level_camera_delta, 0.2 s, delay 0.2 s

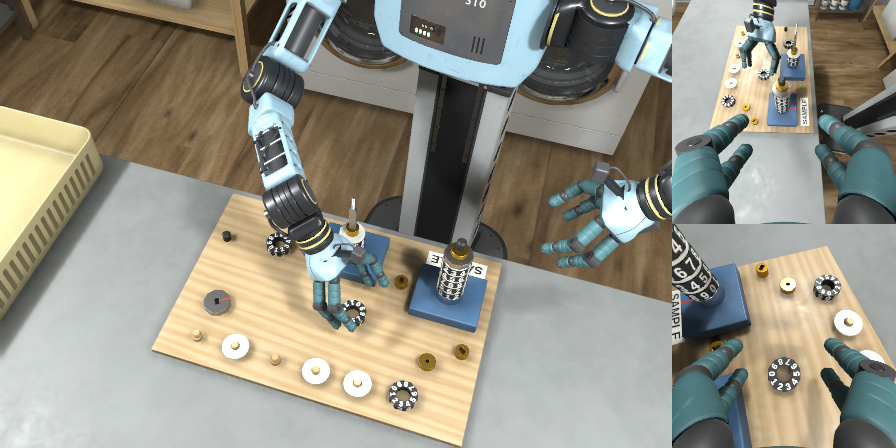R 41 1038 600, 50 80 -34, -56 0 -83, 84, tips 19 -51 131, 19 50 131, -19 50 131, -19 -50 131. L 331 837 603, -63 76 19, 29 0 96, 72, tips 19 44 131, 19 -44 131, -19 -44 131, -19 44 131. Camera 1111, 0 81 59, 100 0 0

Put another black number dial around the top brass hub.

R500513500499500500501t500500500i500501500m500500500r500499500 L523494493500499499499t500500500i500499500m500500500r500500500
